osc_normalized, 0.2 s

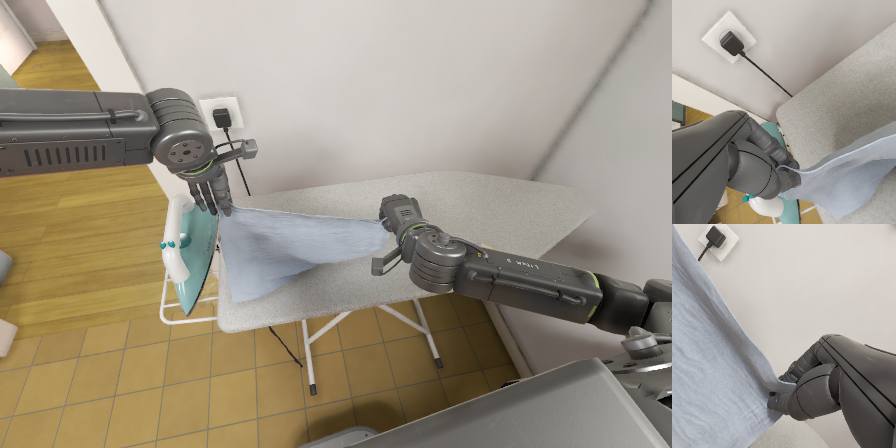R 481 -234 1032, 48 -5 -87, 87 -8 49, 0, tips 12 32 105, 16 42 105, 3 39 106, -11 40 103, -23 40 92. L 533 54 1109, -27 -1 -96, -96 -4 28, 0, tips 13 -31 105, 18 -43 106, 3 -38 105, -10 -38 102, -24 -40 92. Camera 126 -23 1533, 59 -18 -79, -29 -96 0

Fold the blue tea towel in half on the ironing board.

[0.172, -0.015, 0.192, -0.032, 0.020, 0.082, 1.00, 0.000, 0.000, 0.000, 0.000, 0.000, 0.000, 0.000, 0.000, 0.000, 0.000, 0.000, 0.000, 0.000, 0.000, 0.000, -0.049, 0.014, 0.061, -0.010, 0.059, 0.101, 1.00, 0.000, 0.000, 0.000, 0.000, 0.000, 0.000, 0.000, 0.000, 0.000, 0.000, 0.000, 0.000, 0.000, 0.000, 0.000]
